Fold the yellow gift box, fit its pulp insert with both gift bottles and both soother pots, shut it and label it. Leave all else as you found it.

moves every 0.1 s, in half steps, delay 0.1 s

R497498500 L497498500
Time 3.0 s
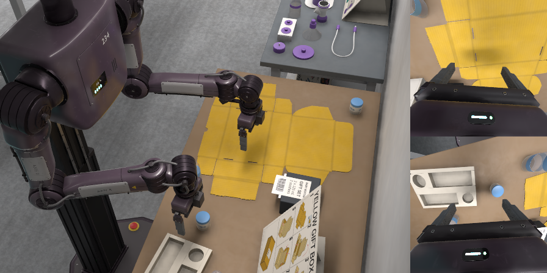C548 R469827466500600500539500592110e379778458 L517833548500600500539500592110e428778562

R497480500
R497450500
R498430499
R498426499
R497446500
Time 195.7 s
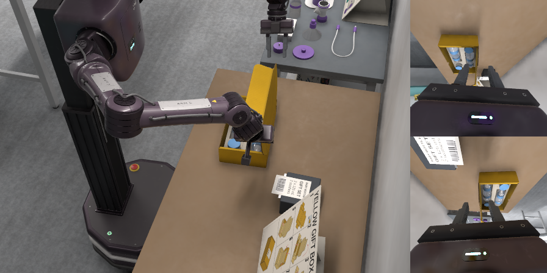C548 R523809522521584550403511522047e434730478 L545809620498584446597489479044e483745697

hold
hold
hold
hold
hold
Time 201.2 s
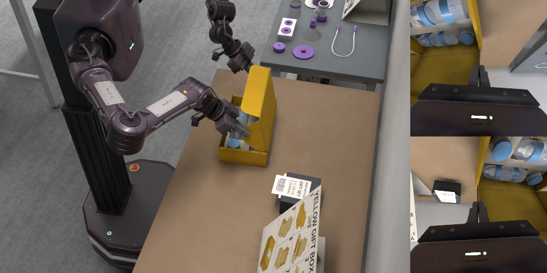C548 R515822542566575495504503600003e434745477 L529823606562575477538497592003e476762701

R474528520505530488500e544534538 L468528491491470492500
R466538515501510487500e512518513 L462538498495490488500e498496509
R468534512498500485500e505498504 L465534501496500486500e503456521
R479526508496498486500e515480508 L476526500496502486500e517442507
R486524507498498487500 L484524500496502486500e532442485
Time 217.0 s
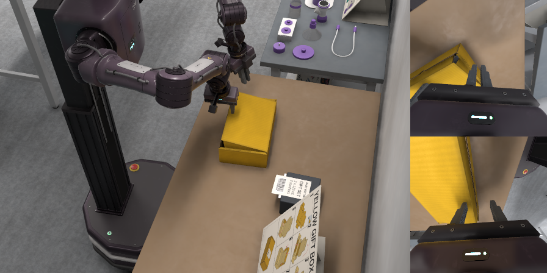C548 R496837583506597525402501522053e464735505 L519835617521598499565487575009e491735683

L554536481505434483500e530528412
L547544480505442483500
L527552484504466490500
L507554492501488496500
L498536499
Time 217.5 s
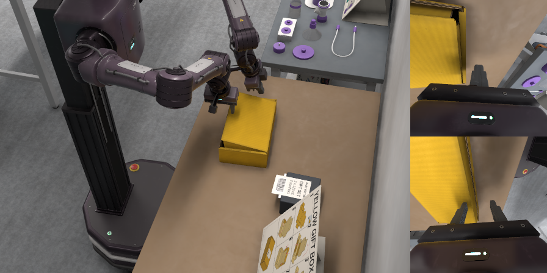C548 R496837583506596526402501521053e464735505 L532846613529594517516478596000e496743663

hold
hold
hold
R496510502 L497498497
R496518502 L497498495
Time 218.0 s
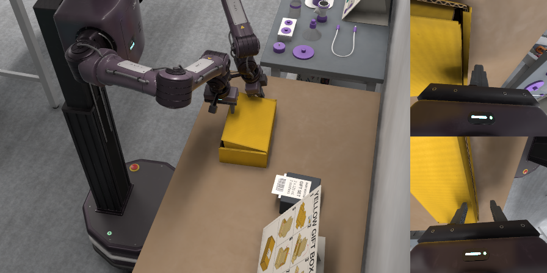C548 R496837583506597525402501521053e464735505 L532851613530594517515478596000e496746662

R496524502 L497500495
R496530502 L500502494
L501502493
L501502490
L499502489
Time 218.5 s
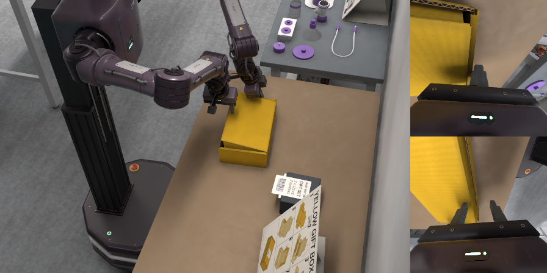C548 R496837583509596525402503522053e464736505 L531851611530594517515478596000e497747660

L498502487
R496528502 L498500487
hold
R496528502
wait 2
L496500486
L497500482
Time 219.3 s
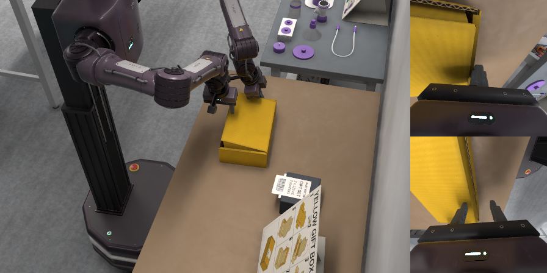C548 R496837583509597525402503522053e464735505 L531851610530594518515477596000e497747659

L498502485
L498502487
L498502493
L500502500
L500502506
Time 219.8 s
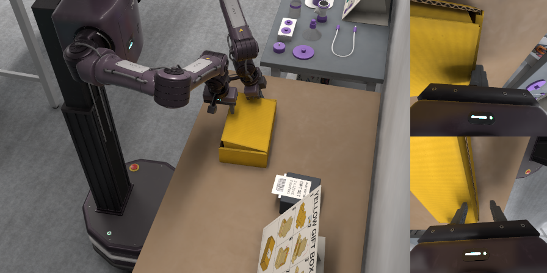C548 R496837583509597525402503522053e464736505 L531851609530594517515477596000e497747658

L504502511
R496518499 L504502517e501490508
R496508499 L504502520e499494510
R497496500 L504504517e499500510
R497490500
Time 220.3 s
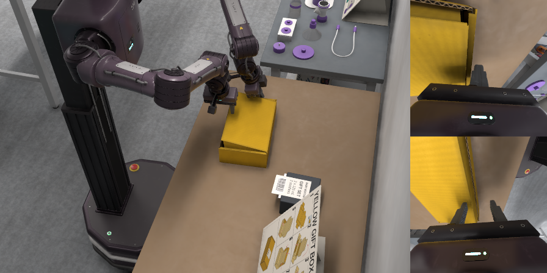C548 R496837583508596525402502521053e464735505 L532851612530594517515478596000e497746661

R494490500 L494496500
R494492500
hold
hold
hold
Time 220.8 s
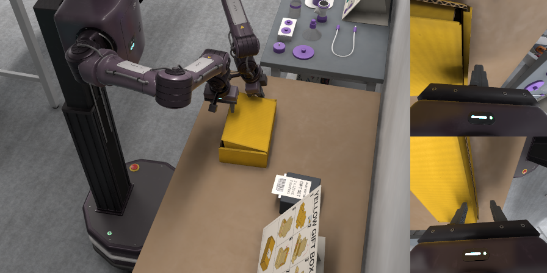C548 R496835583506597526402500521053e463734505 L532851613530594517515478596000e497746662

hold
hold
L497500500
hold
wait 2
R498476477497512500494 L499460502
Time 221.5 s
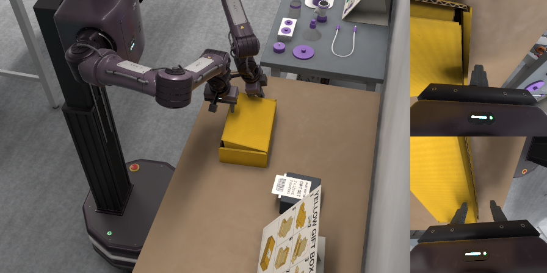C548 R496835583506597526402500521053e463735505 L532851613530594517515478596000e497746662

R498458451494526500484 L496422502499500502500
R496468422492540501500 L475418489493500508500
R496488404490552502473e461488453 L447436472488502516500e500470518
R499496395490558502500e460490454 L428460458483504522500e497484516
R503498394490560502491e460496457 L417476449479504527500e497500516
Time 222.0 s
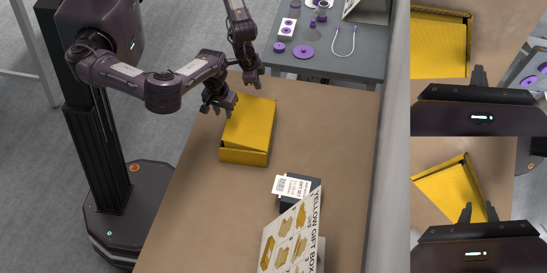C548 R496829567511598518413501549026e456731495 L527835610524596512517484597000e496738667

R513506403490564499500e473504471 L416488448478504528500e495510512
R524514418487570497494 L423494446480504525500
R535522435487572494500 L447512448488502516500
R546528450486574488496 L473528455
R550530458486574485500e539524537 L490524472
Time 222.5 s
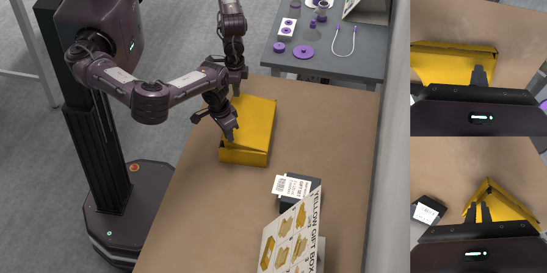C548 R501832542518598498459509591011e450732489 L507833596503600495521504598000e496740668

R550532464488572487495e544524547
R543538472489564488500e543528551
R533546481489552491500e540538551 L496498505
R519554493492530493500
R506556505498510496500
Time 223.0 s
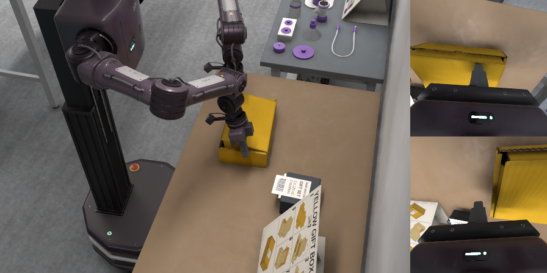C548 R514843533520595474521521595000e461740500 L506836592502600495521505598000e496743665

R498538506
hold
hold
R499498502500500500500
hold
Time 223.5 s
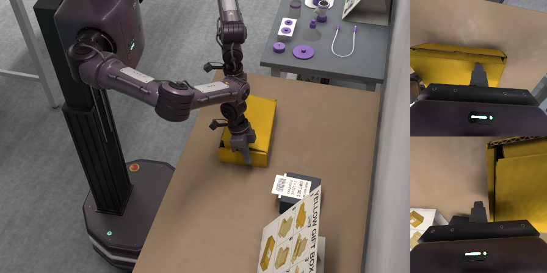C548 R515851533520594473526522594000e463745503 L506836592502600495521505598000e496742665

hold
R497498500
hold
R499498502 L497504500
R499498504 L497514500
R499498507 L499522502
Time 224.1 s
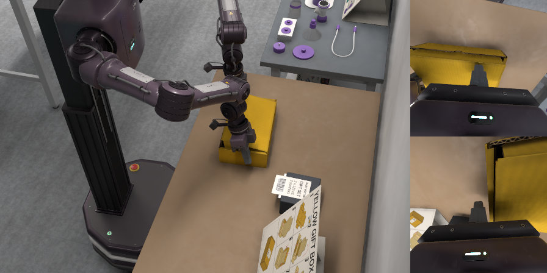C548 R515851533520594473526522594000e463745504 L506836592502600495521505598000e496743665

R500500506 L499530502
R502502507 L500534503
R503502508
R505502510
R505500512 L500534503500500500500
